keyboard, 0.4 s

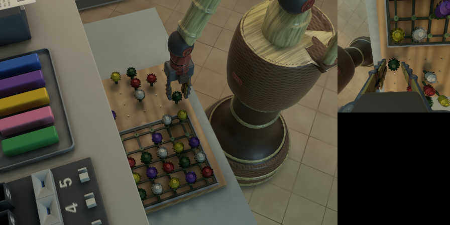R 61 1182 785, 0 100 0, -94 0 -34, 46. Camera 1272, 2 86 51, 100 -2 0

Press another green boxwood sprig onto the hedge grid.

> f15
